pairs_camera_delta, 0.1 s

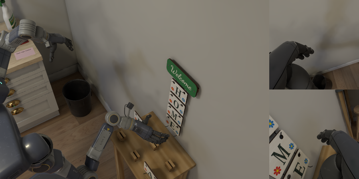R 119 179 1460, 74 -9 67, 55 65 -53, 96, tips 15 -24 116, 21 118 117, 4 118 118, -12 119 115, -28 115 94. L -357 -173 1448, 0 64 77, -72 53 -44, 96, tips 15 12 123, 21 -106 124, 4 -106 125, -13 -107 122, -28 -104 102. Base. Camera 1428, 0 -64 -77

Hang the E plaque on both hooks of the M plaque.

R: position x=-20 y=-7 z=-29 rotation rx=+0.0 ry=+0.1 rz=+0.0 thumb thumb_x=+0 thumb_y=+0 thumb_z=+0 index index_x=+0 index_y=+0 index_z=+0 middle middle_x=+0 middle_y=+0 middle_z=+0 ring ring_x=+0 ring_y=+0 ring_z=+0 little little_x=+0 little_y=+0 little_z=+0 | L: position x=+0 y=+0 z=+0 rotation rx=+0.1 ry=+0.0 rz=+0.0 | base forward=+0 left=+0 turn_left=+0.0
